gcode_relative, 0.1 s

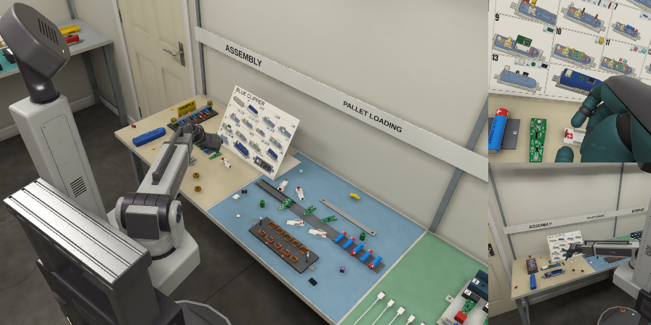R 656 283 906, 18 29 -94, 81 -59 -3, 10, tips 18 27 104, 18 68 105, 6 37 87, -9 31 78, -19 32 70. Base. Camera -443 -713 2065, 62 45 -65, 59 -81 -1

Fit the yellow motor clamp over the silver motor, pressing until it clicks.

G91 G1 X4.0 Y-27.6 Z0.1 A-0.4 B0.6 C-3.1 S9.9
